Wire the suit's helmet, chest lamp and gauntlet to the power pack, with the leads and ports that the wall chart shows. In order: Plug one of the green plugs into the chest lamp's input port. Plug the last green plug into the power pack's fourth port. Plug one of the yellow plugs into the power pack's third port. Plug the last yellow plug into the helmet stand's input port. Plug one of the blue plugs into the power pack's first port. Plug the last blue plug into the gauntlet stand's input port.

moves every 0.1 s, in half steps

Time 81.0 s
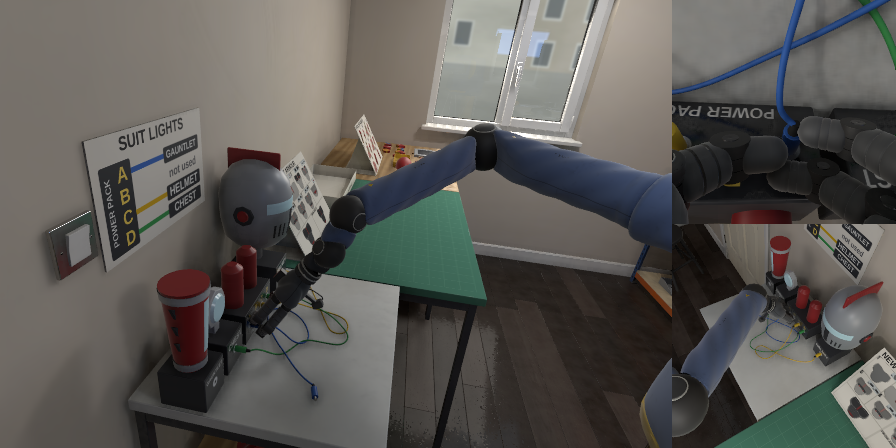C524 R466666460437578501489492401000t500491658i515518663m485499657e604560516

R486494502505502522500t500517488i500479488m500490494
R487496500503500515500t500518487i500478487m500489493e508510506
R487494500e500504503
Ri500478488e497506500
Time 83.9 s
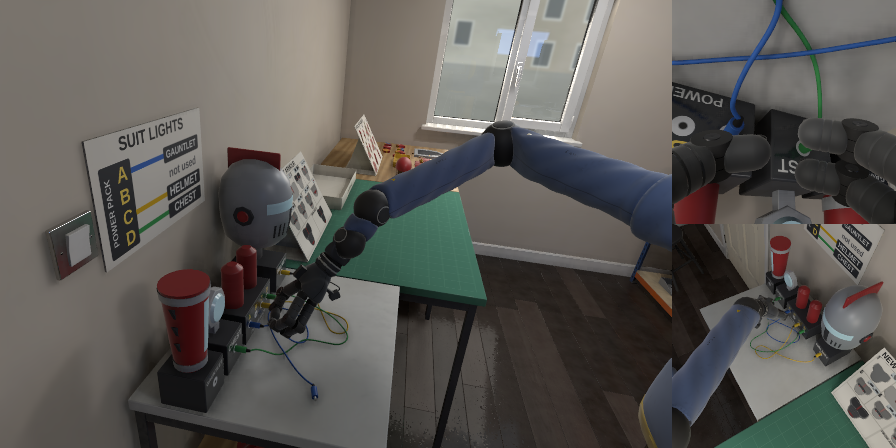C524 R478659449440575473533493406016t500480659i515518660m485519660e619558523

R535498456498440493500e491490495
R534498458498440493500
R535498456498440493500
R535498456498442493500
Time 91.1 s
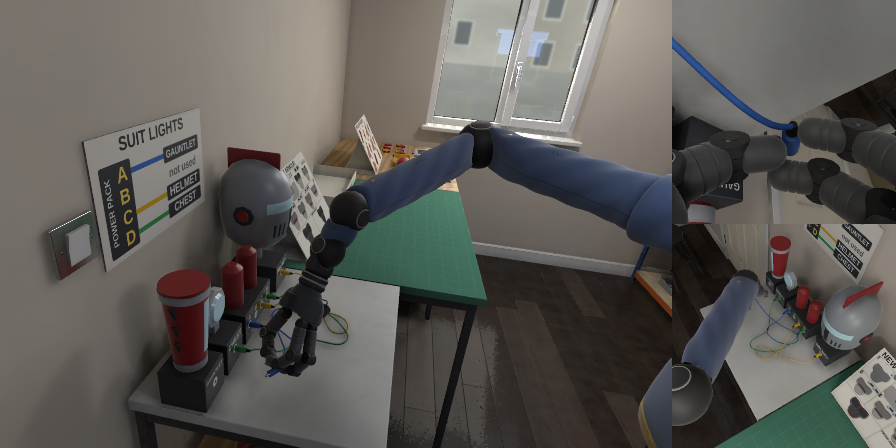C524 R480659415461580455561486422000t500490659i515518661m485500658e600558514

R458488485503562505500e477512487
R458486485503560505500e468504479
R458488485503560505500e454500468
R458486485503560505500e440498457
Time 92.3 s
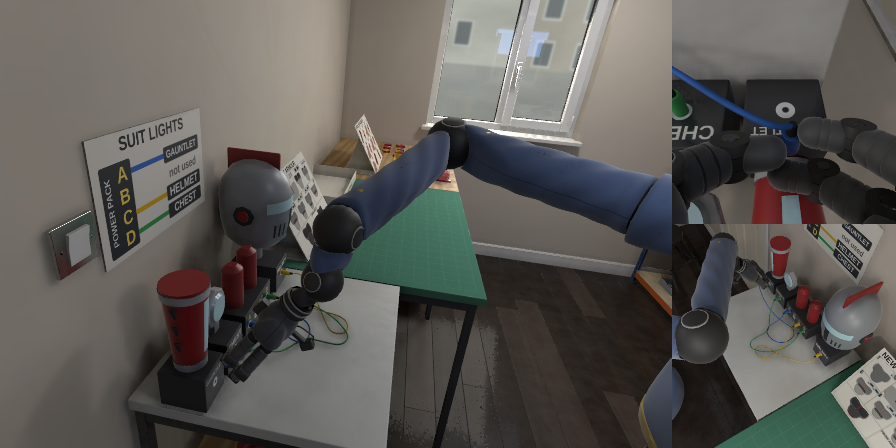C524 R462653411438578504482491402000t500490659i515518661m485500658e576554494

Rt500508495i500486492m500498498
R501498496
hold
hold
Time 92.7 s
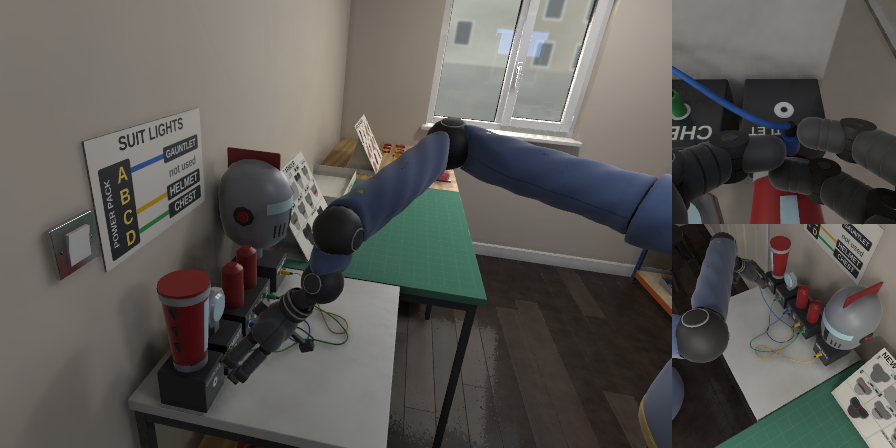C524 R462653411437578504482491402000t500490660i515518661m485501658e576554494

R501510498500502500500
R501524498501504498500
R500538497503506500500
R498544496502508501500
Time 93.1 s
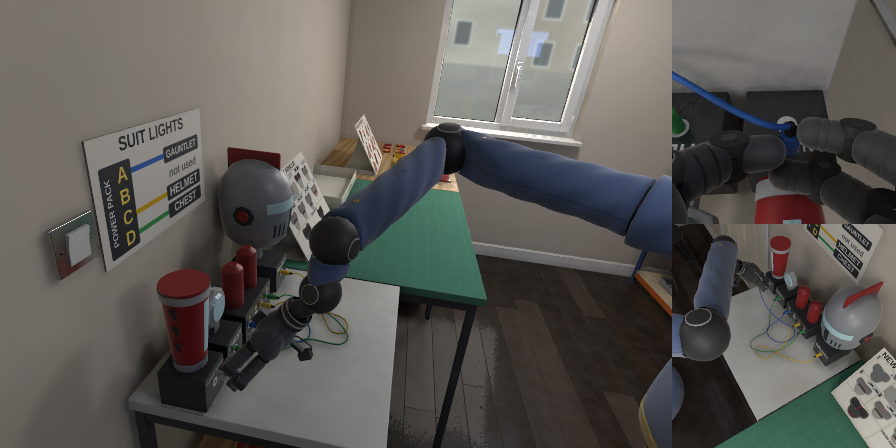C524 R462659411438578507479492403000t500490660i515518661m485501658e574557492

R498542496500508500500e484528487
R496530499500506500500e488520490
R496518499502504501500e493514492
R496510499e498514496
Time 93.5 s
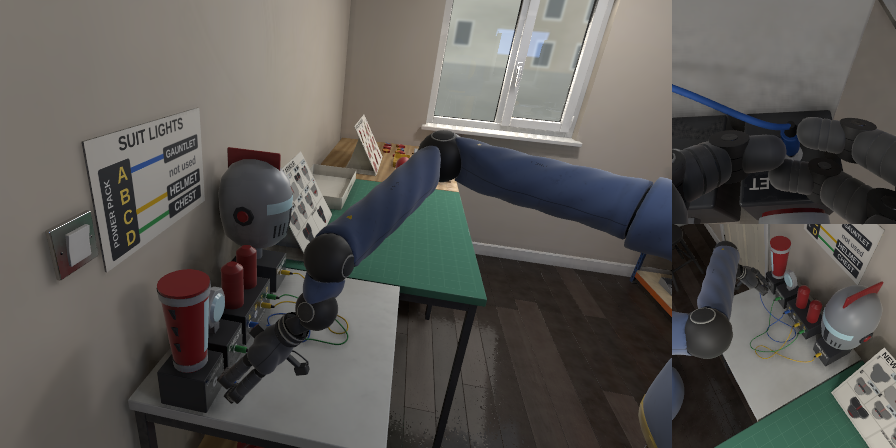C524 R461665411438578510475492404000t500490660i515518661m485501658e571561490

Re498506499
R501500498
hold
hold
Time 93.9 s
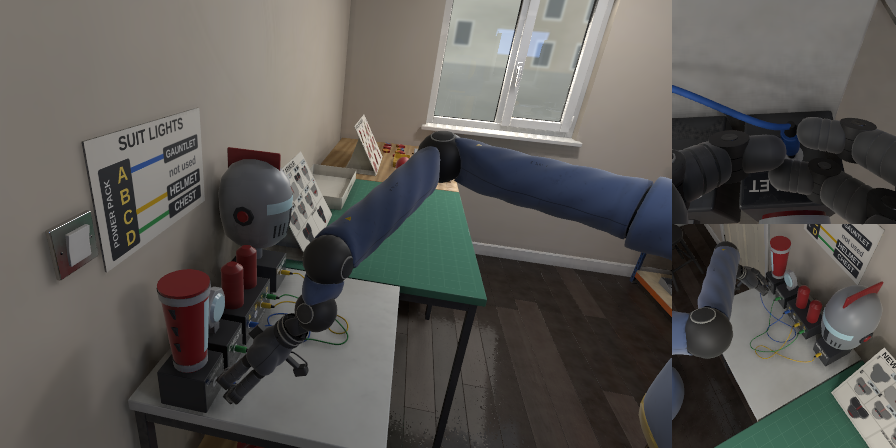C524 R460666412438578510475492404000t500490660i515518661m485501658e571562490

hold
R497496497499500502500
R493496497499502502500
R491496498
R491496498
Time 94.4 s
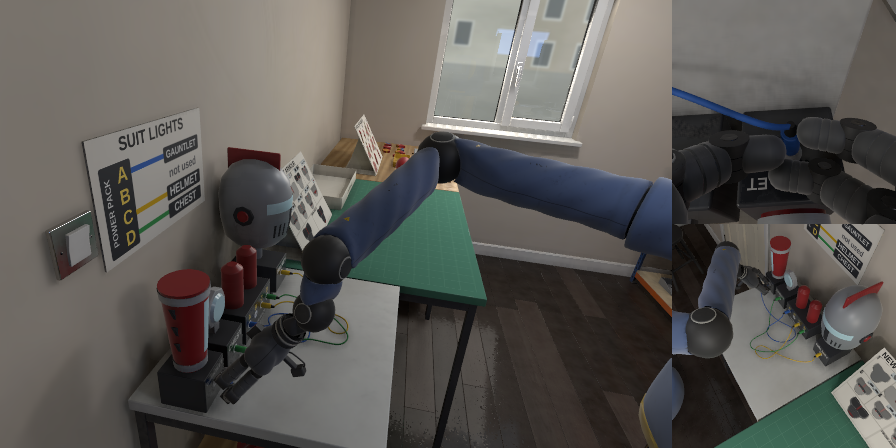C524 R459666412437577510474491404000t500490660i515518661m485501658e571562489

R490496500
R487496500500500503500
R490496500501500511500t500511494i500485492m500496497
R490496500504500521500t500513492i500484491m500494496
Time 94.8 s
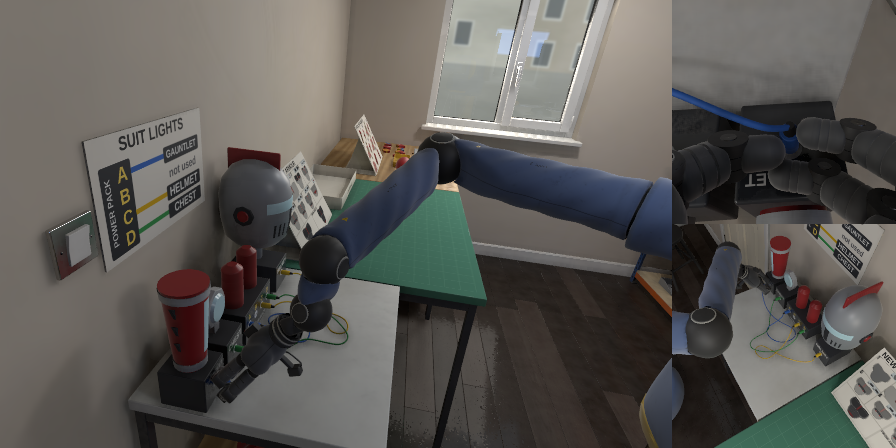C524 R457665412435576510474491404000t500489660i515517660m485501658e571563490

R492498501506500525500t500515490i500483491m500493495e514520514
R489498501504500524500t500517488i500481490m500492494
R487498500502500517500t500519487i500480490m500491493
R487496500501500511500t500520486i500480489m500490493
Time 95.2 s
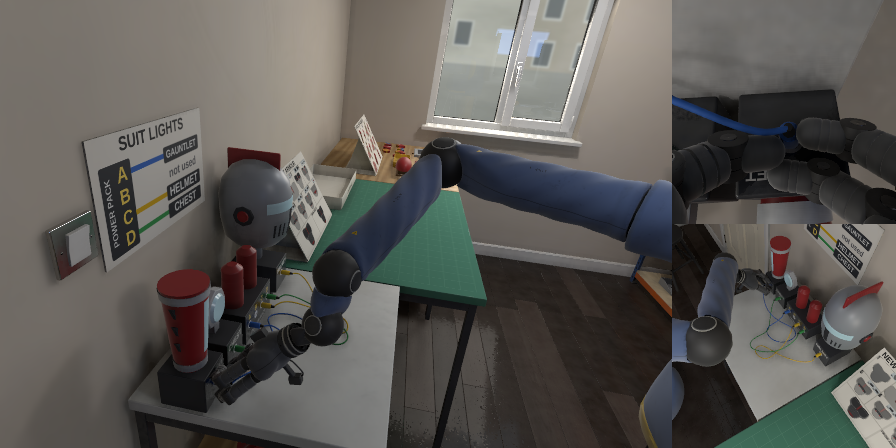C524 R456665412425565512476490404000t500489660i515517660m485500658e573566492

R490496500
hold
hold
R496496499t500510493i500489495m500495496
R500496497t500500501i500499500m500499500
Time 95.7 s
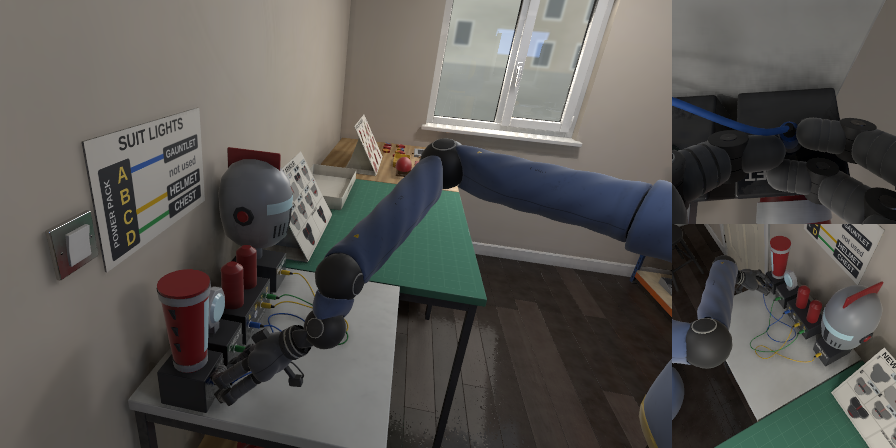C524 R456665412424564512476489403000t500489660i515517660m485499658e574567493

R503496497t500498500i500501500m500502500
Rt500497500i500503500m500503500
Rt500496499i500505500m500504499
R501496498t500492500i500508500m500513501
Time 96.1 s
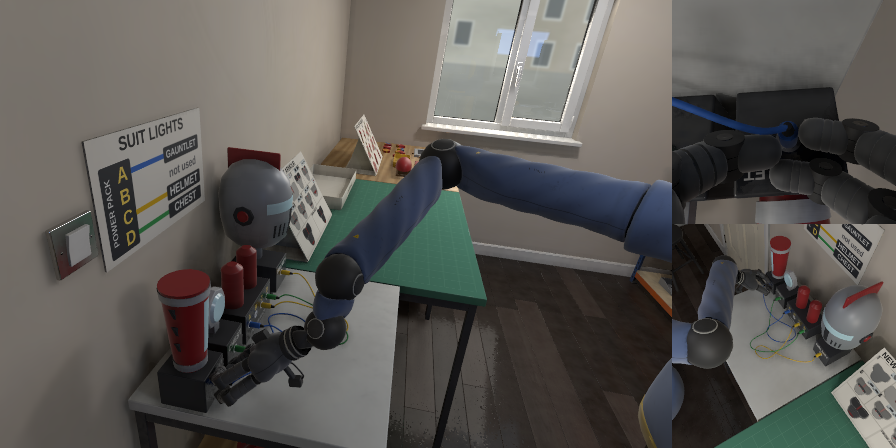C524 R456665412423563512476489404002t500486660i515520660m485502658e574567493

R505488497t500493499i500505500m500515502
R511478496t500496499i500501500m500514502e503486503
R519464495i500497501
R526458493i500494500
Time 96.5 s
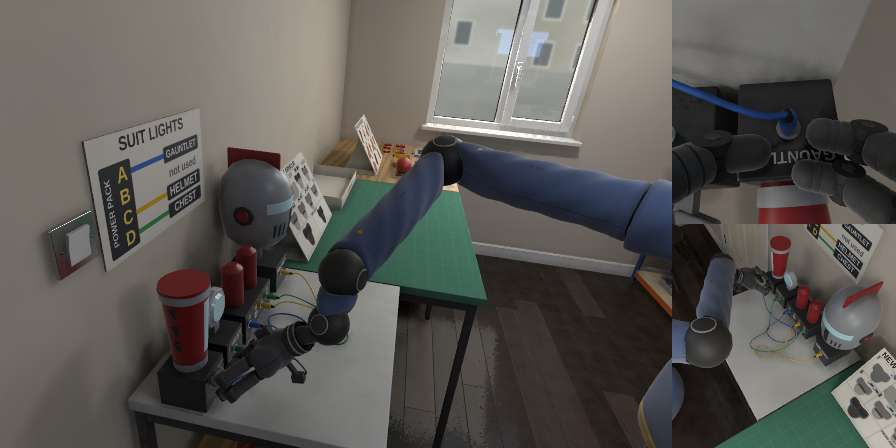C524 R458662412423563512476489403018t500480659i515523660m485517660e575564493

R521468493
Ri500497500
hold
R500498497
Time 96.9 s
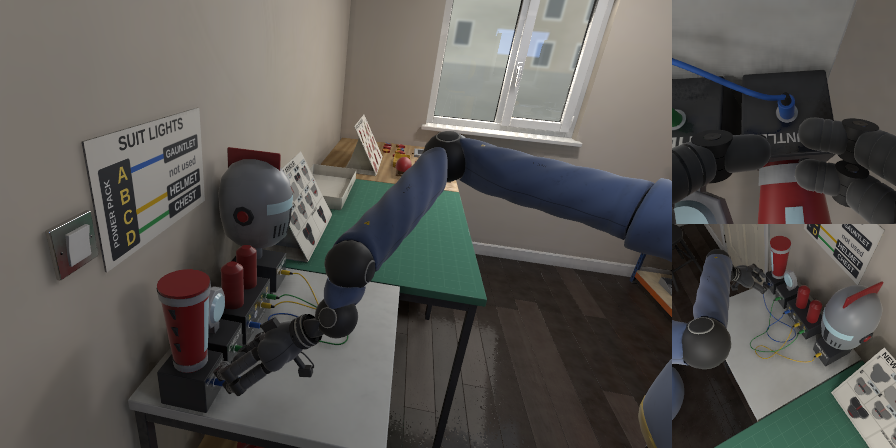C524 R460658411423563512476489404016t500480659i515519660m485519660e575563494

R504496498t500496500i500505500m500504500
R517490495t500488500i500512500m500512500
R533486491
R555478485e511490512
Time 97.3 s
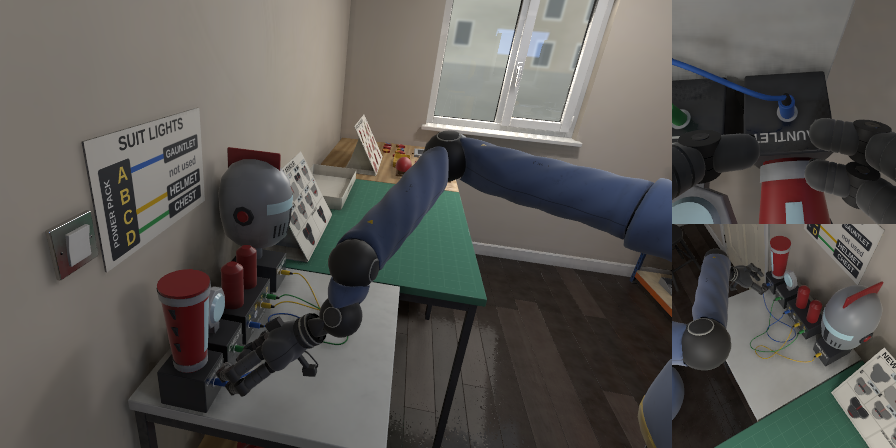C524 R463657411423563512476489404035t500470659i515528660m485528660e576562495

R575474483e513482513
R586468482e513480513
R592470481e508480509
R592466481e505476504
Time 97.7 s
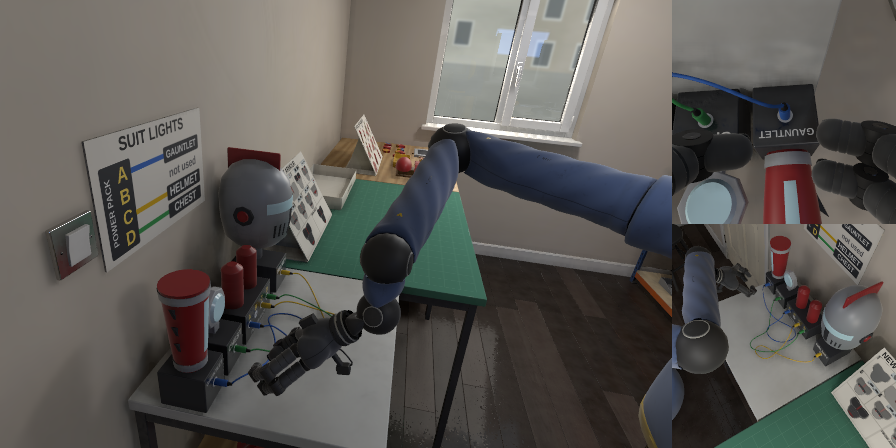C524 R480651407423563511477489403040t500468659i515530660m485531660e579558497

R592468481501502498500e498474496
R589470482e492468488
R582470481e487458482
R564478485e485448477
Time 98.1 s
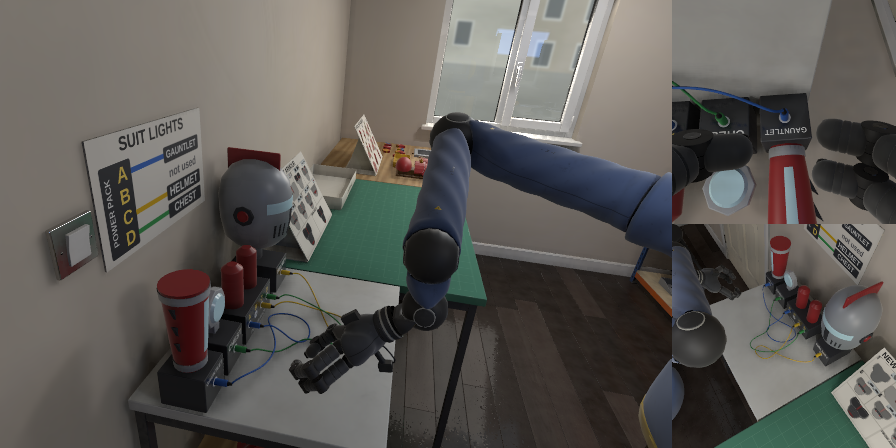C524 R499645404423563511477488403040t500468659i515530660m485531660e578551496

R544482489e483438471
R523490493e489454478
R508496496
hold
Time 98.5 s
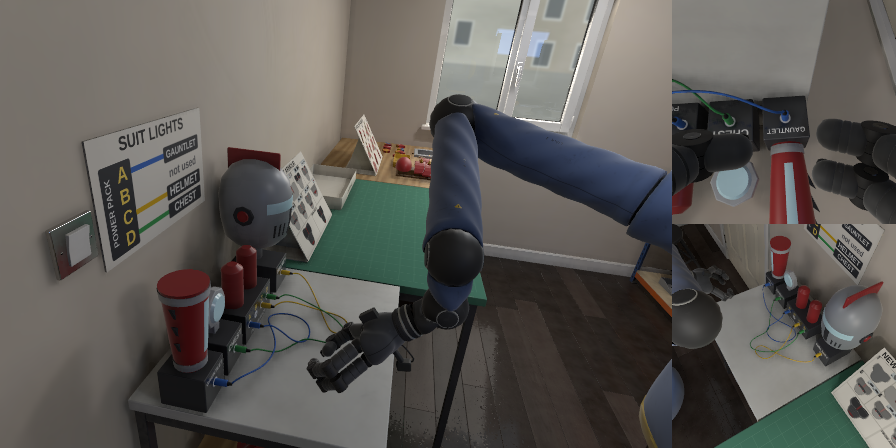C524 R505643403423563512476489404040t500468659i515530660m485531660e576541491

hold
hold
hold
hold
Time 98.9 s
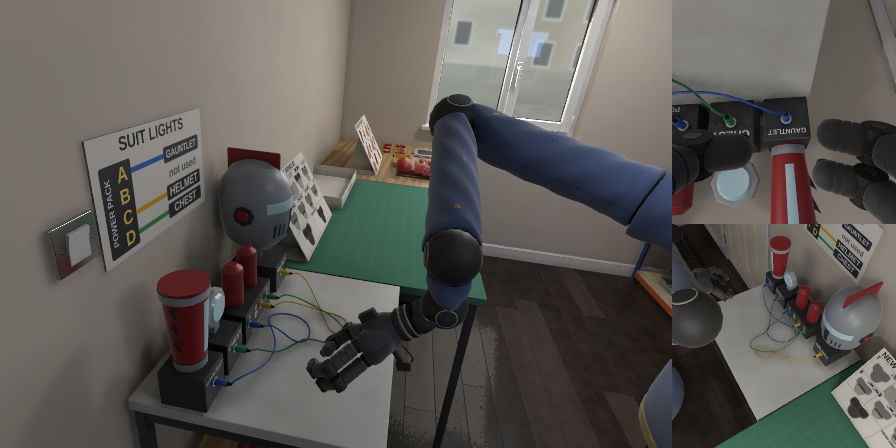C524 R504643403423563512476489404040t500468659i515530660m485531660e575541491

hold
hold
hold
hold
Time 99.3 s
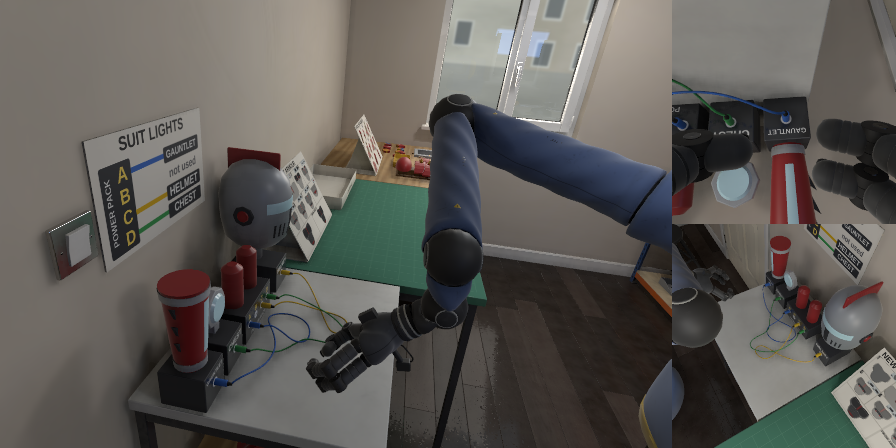C524 R504643403423563512476489404040t500468659i515530660m485531660e575541491

hold
hold
hold
hold
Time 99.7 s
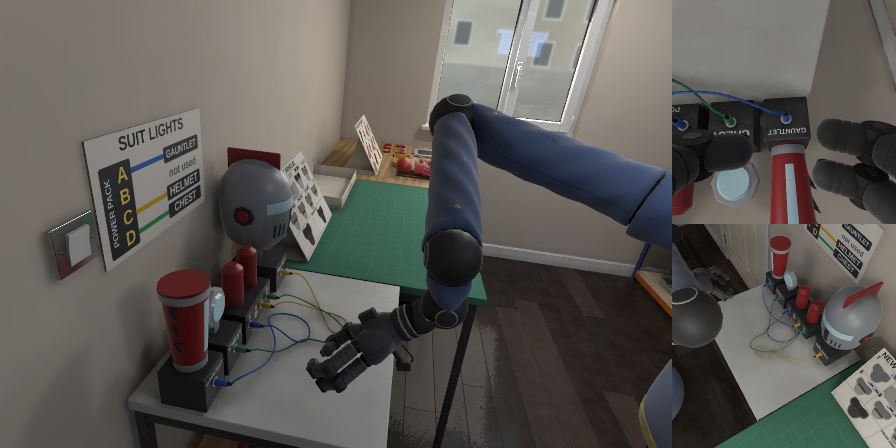C524 R504643403423563512476489404040t500468659i515530660m485531660e575541491

done
